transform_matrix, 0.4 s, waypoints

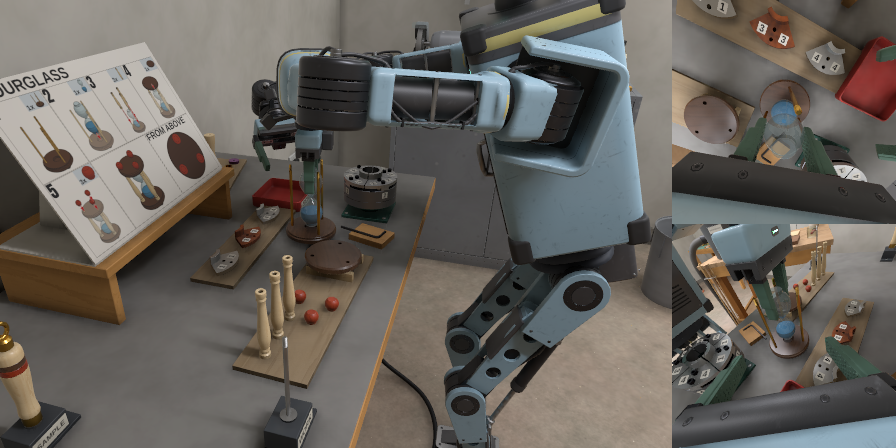R 514 17 131, -51 72 -47, 81 58 0, 110. L 444 120 127, 1 0 -100, 12 -99 0, 48. Base. Camera 198 1089 559, 17 -87 -47, -98 -20 1
right matrix: -0.274 0.815 -0.511 0.514 0.386 0.580 0.718 0.017 0.881 -0.001 -0.473 0.131; gripper: 0.110
left matrix: 0.993 0.117 0.008 0.444 0.117 -0.993 -0.004 0.120 0.007 0.005 -1.000 0.127; gripper: 0.048
base: 0.000 0.000 0.000

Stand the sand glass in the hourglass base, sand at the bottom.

left matrix: 0.993 0.117 0.008 0.446 0.117 -0.993 -0.004 0.118 0.008 0.005 -1.000 0.122; gripper: 0.043
